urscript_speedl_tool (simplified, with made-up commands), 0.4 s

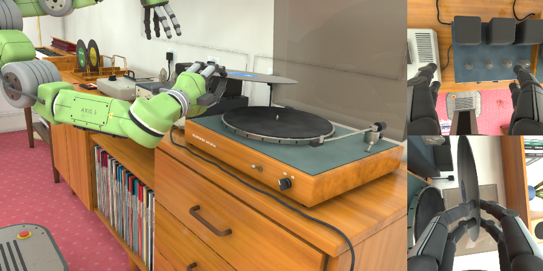R 36 138 820, 52 -21 83, -10 -98 -19, 0, tips 18 -3 145, 18 8 146, -18 8 146, -18 -3 145. L -135 71 1240, 25 97 4, 56 -11 -82, 126, tips 18 74 147, 18 -74 147, -18 -74 147, -18 74 147. Camera 520, 2 33 94, 100 -5 0

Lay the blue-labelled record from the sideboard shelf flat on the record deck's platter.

right: speedl(in_tool([-0.143, -0.041, 0.008, 0.22, -0.41, -0.11]), a=5)
right: rq_move(255)
right: set_thumb([0.000, 0.000, 0.000])
right: set_index([0.000, 0.000, 0.000])
right: set_middle([0.000, 0.000, 0.000])
right: set_ring([0.000, 0.000, 0.000])
left: speedl(in_tool([0.000, 0.000, 0.000, 0.00, 0.00, 0.00]), a=5)
left: rq_move(0)
left: set_thumb([0.000, 0.000, 0.000])
left: set_index([0.000, 0.000, 0.000])
left: set_middle([0.000, 0.000, 0.000])
left: set_ring([0.000, 0.000, 0.000])
